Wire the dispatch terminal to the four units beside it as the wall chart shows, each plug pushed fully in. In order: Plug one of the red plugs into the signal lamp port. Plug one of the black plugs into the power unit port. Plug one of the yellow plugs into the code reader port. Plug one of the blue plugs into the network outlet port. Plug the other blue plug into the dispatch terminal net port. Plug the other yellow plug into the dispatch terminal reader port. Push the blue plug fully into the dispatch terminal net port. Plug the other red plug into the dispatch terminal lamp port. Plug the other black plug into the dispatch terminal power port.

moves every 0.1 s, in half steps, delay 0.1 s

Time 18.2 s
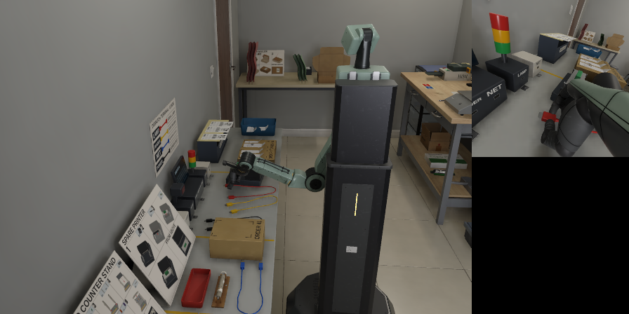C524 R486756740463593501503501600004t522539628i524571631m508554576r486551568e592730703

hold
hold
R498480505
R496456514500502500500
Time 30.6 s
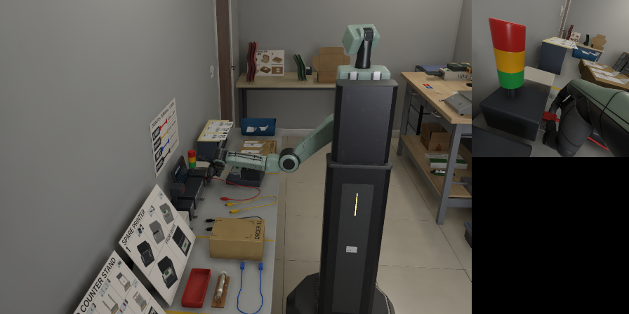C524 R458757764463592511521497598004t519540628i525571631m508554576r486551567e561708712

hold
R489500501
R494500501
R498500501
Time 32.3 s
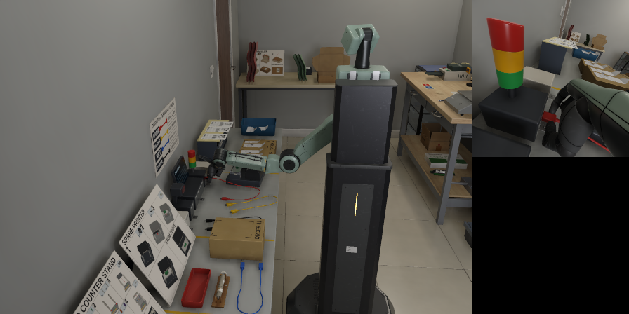C524 R459757764463592511521497598008t519537628i525573632m508554576r486551567e563709712

Rt501500500
R502500499
hold
Rt500500499
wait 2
R504482498t500497500i500504500m500500501r500499501
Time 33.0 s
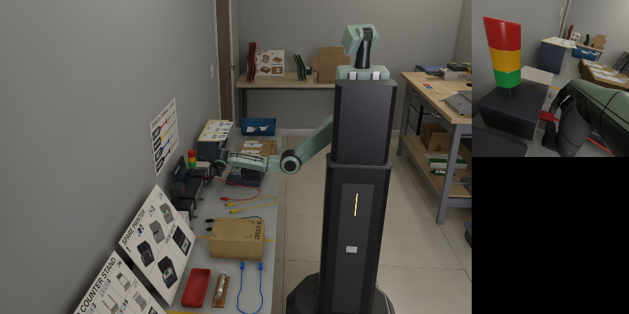C524 R460757764463592511521497598008t520537628i525573632m508554576r486551567e563710712

R510464497t501494501i499507499m500499506r500498506
R516452496t502495501m500498509r500499507
R520446496t502498501i498504499m500498509r500500508
R520440496t502501500m500500507r500499507
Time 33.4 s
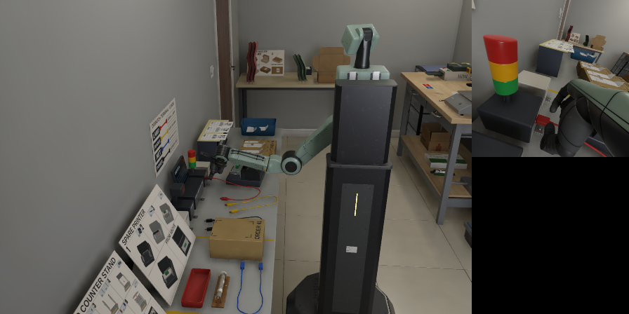C524 R462749763463592511521497598015t521531628i524579631m508553583r486550573e565712712

R516440496i499500500m500500505
R508448498r500499503
R502462499
R500482500m500500501r500500501
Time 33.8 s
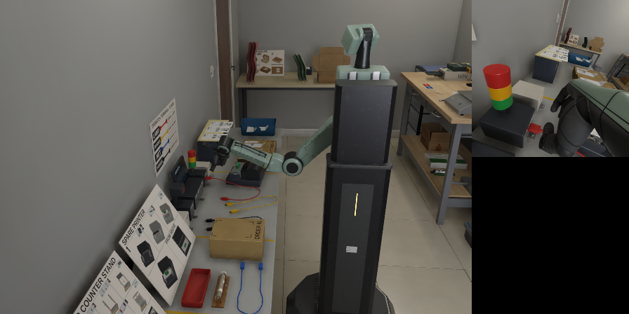C524 R465737762462592511521497598014t522532628i523580631m508552589r486549579e565712712

R498494501
hold
hold
hold
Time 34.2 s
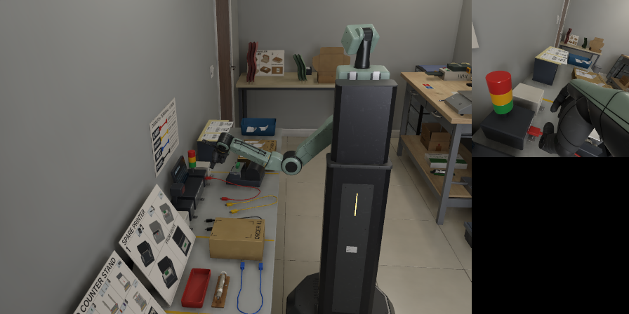C524 R465735763463592511521497598014t522533628i523580631m508552589r486549580e565711712

B496500500
B490500500
B482500501
B475500502
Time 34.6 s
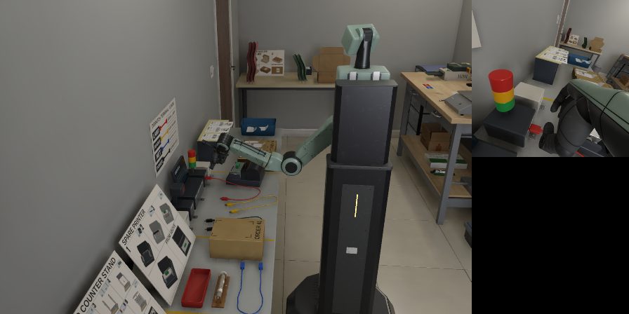C524 R464735759463592511521497598014t522533628i523580631m508552589r486549580e564711708

B468500502
B462500502
B456500503
B451500504
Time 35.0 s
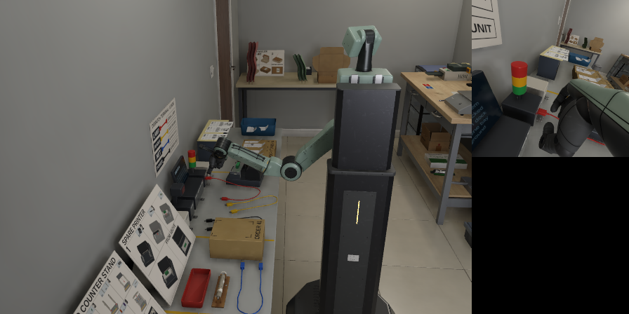C524 R461735741463592511520497598014t522533628i523580631m508552589r486549580e561711691

B447500504
B443500504
B440500504
B438500504
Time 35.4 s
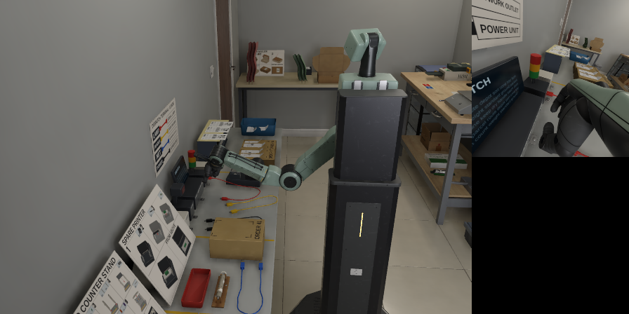C524 R457735715463592510519497598014t522533628i523580631m508552589r486549580e557711666

B437500505
B437500505
B438500504
B440500504
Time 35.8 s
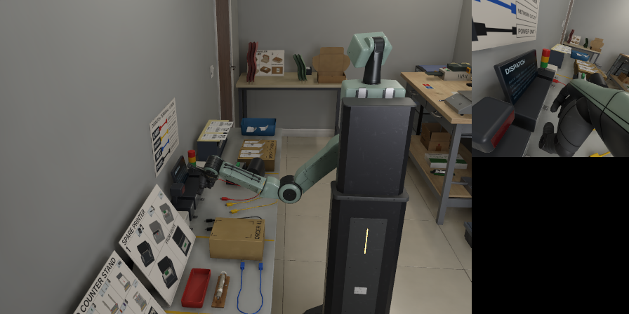C524 R452735685462592510518497598014t522533628i523580631m508552589r486549580e553711637

B442499504
B446499504
B450500502
B456500501
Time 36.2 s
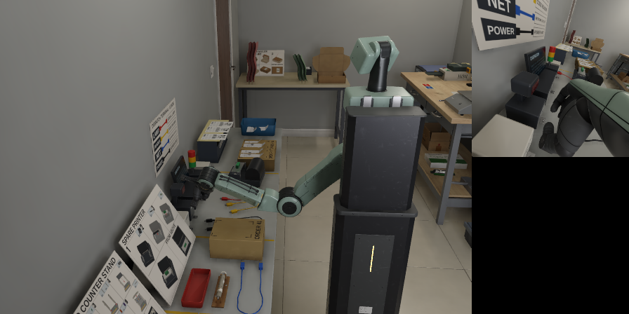C524 R448735659462592510517496598014t522533628i523580631m508552589r486549580e550711613

B461500502
B467500503
B473500502
B481500501
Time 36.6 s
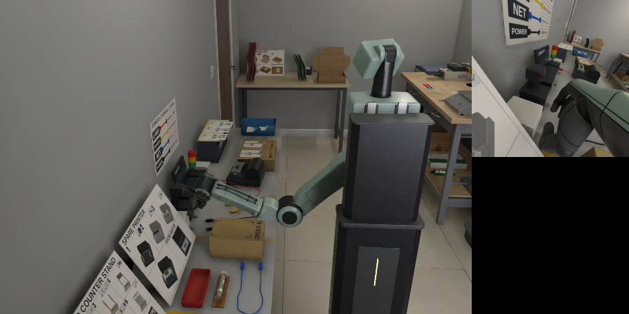C524 R446735643462592510516496599014t522533628i523580631m508552589r486549580e548711597

B488500501
hold
hold
hold
